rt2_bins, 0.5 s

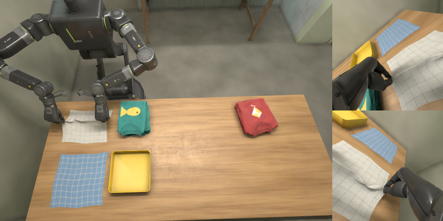R 526 -165 68, 0 4 -100, 100 -4 0, 0, tips 14 42 126, 16 54 126, 6 45 63, -10 43 56, -22 42 51. L 536 82 72, 0 -4 -100, -100 4 0, 0, tips 15 -38 124, 17 -51 125, 6 -45 63, -10 -43 56, -22 -42 51. Base. Camera 969 443 1074, -42 2 -91, 7 100 -1

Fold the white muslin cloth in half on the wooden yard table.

0 140 130 179 128 126 137 254 128 128 128 128 128 128 128 128 128 128 128 128 128 128 128 130 130 176 128 126 137 255 128 127 128 128 128 128 128 128 128 128 128 128 128 128 128 128 128 128
